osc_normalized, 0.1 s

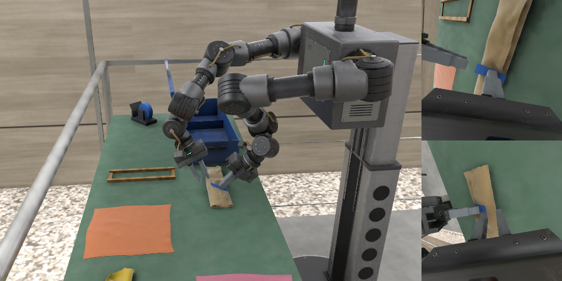R 507 21 60, -43 14 -89, 90 2 -43, 20. L 437 28 29, 66 -16 -74, -75 -8 -66, 0. Base. Camera 642 1306 786, -11 -90 -41, -99 13 0

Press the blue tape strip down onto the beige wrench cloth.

[-0.001, 0.000, 0.003, -0.003, -0.008, -0.001, 0.72, 0.000, 0.000, -0.007, 0.000, 0.000, 0.000, 1.00, 0.000, 0.000, 0.000]
